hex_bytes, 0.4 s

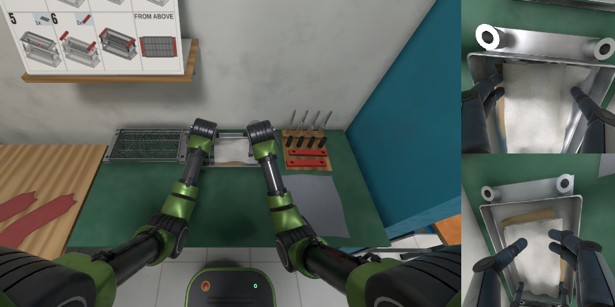R 94 706 523, 0 99 14, -1 14 -99, 33, tips 0 -26 146, 12 24 147, -12 24 147. L -89 751 539, 0 100 2, 0 -2 100, 106, tips 0 62 146, 12 -62 146, -12 -61 146. Base. Head 0 55. Camera 1573, 0 82 57, 100 0 0

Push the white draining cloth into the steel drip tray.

800800800800800800BB880080080080080080080080080080180371180080080029380080080080080F7FD800800800800800800800800
